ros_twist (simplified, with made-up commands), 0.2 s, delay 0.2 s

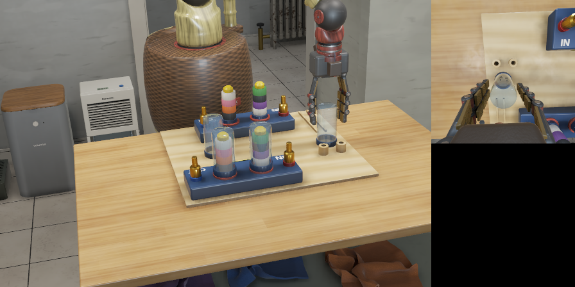R 682 -83 92, 0 -1 -100, -42 -91 0, 68. Base. Camera 1724 -1244 769, -72 54 -44, 62 78 -6

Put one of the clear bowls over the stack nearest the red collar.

twist: {linear: {x: -0.001, y: -0.002, z: 0.000}, angular: {x: 0.00, y: 0.00, z: 0.00}}
gripper: {position: 0.068}
cmd_vel: {linear: {x: 0.000, y: 0.000}, angular: {z: 0.00}}
